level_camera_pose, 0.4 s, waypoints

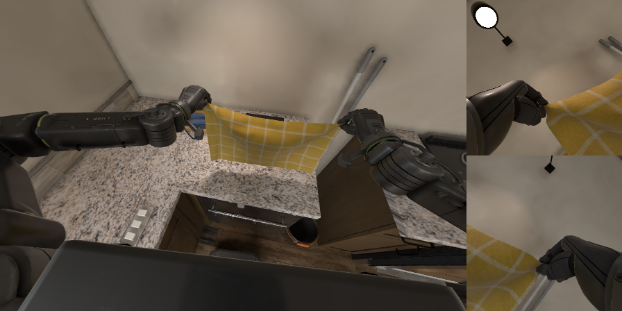R 315 313 333, 6 73 68, 6 -68 73, 0, tips 14 38 104, 19 44 106, 5 39 104, -10 39 102, -24 40 92. L -84 312 427, 25 73 63, -27 68 -68, 0, tips 11 -50 97, 18 -43 104, 2 -45 104, -10 -41 102, -23 -43 92. Base. Head 6 54. Camera 1603, 0 81 58, 100 0 0
R579578333506573568506432573000t500500500i500500500m500500500r500500500l500500500 L479578357525573563473568432000t500500500i500500500m500500500r500500500l500500500 B500500500 E500500

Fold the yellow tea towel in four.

R578578332506573568506432573000t504533478i496476488m499492496 L479577356525573563473568432000t506486491i499514493m501508496 B430516488
